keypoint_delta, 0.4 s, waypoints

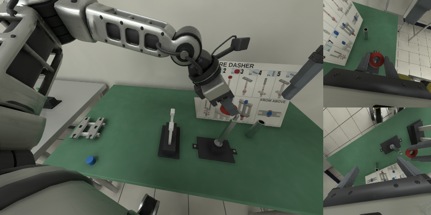R 316 127 157, 0 100 0, -92 0 40, 110. L 197 207 232, 70 71 -9, -12 0 -99, 40. Base. Head 24 43. Camera 456, 0 68 73, 100 0 0

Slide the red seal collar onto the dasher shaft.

L530505490501500511498500491 B500500500 E499500
